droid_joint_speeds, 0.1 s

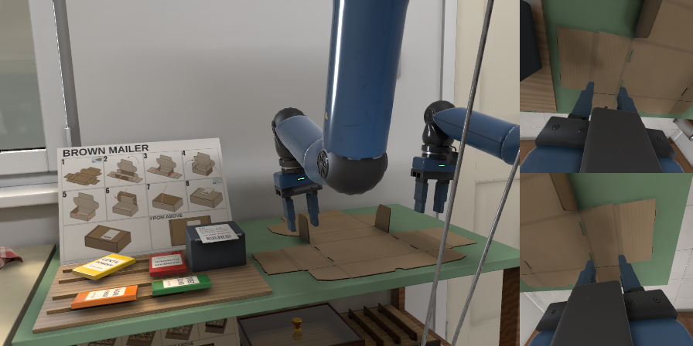R joints -4 7 96 7 -103 5, 477 -164 90, 0 11 -99, 0 -99 -11, 44. L joints -3 7 97 7 -102 5, 477 167 91, 1 -11 -99, 0 -99 11, 44. Torso joints 747. Base. Camera -428 517 376, 95 -27 -17, -28 -96 -4

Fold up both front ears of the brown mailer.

[-0.08, -0.63, 0.38, -0.08, 0.24, 0.06, 0.53, -0.01, -0.63, 0.39, 0.00, 0.24, -0.01, 0.53, 0.001, 0.000, 0.000, 0.00]
